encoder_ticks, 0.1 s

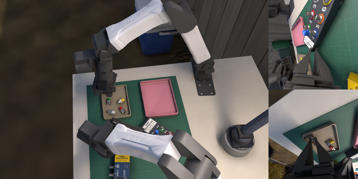R joints 12 27 92 57 79 -70, 440 -229 847, 3 20 -98, -99 14 0, 13. L joints 34 43 80 52 39 7, 324 -44 854, -39 -67 -63, 31 55 -78, 13. Camera 364 369 1719, -2 -56 -83, -100 4 0
2181,2354,3090,2701,2946,1256,13,2439,2538,2956,2636,2496,2128,13

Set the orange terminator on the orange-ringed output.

2182,2359,3083,2740,2937,1060,11,2439,2538,2956,2636,2496,2128,13
